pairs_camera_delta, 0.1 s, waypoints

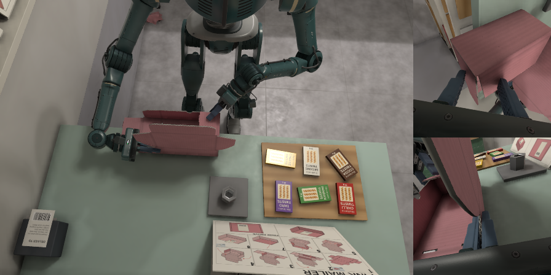R -180 42 1075, 96 16 24, -6 93 -37, 2. L 19 -88 1103, -65 62 44, -20 42 -89, 54. Base. Camera 1063, 0 -38 -93

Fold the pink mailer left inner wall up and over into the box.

R: position x=+1 y=+0 z=+5 rotation rx=+0.5 ry=-0.3 rz=-0.1 grip=-2 | L: position x=-5 y=+7 z=+15 rotation rx=+8.0 ry=+17.4 rz=-2.8 grip=-1
